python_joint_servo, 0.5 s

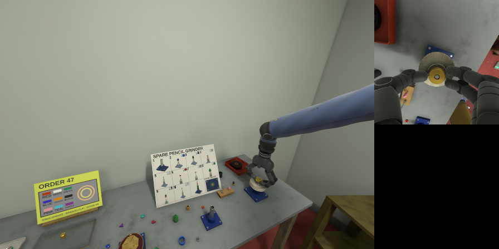R joints 122 20 -146 93 -45 28 -76, 853 -210 105, 0 0 -100, -58 -82 0, 36, tips 0 -30 158, 15 28 160, -15 29 160. Torso joints 644. Base. Camera 146 23 700, 89 28 -35, 30 -95 0
arm.servo_j([2.130, 0.351, -2.553, 1.625, -0.784, 0.482, -1.318])
arm.gripper.move(0.036)
arm.move_thumb(0.000, -0.030, 0.158)
arm.move_index(0.015, 0.028, 0.160)
arm.move_middle(-0.015, 0.029, 0.160)
torso.move(0.644)
base.move(0.000, 0.000, 0.000)

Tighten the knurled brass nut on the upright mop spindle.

arm.servo_j([2.134, 0.348, -2.558, 1.626, -0.780, 0.484, -2.237])
arm.gripper.move(0.030)
arm.move_thumb(0.000, -0.025, 0.158)
arm.move_index(0.015, 0.023, 0.160)
arm.move_middle(-0.015, 0.025, 0.160)
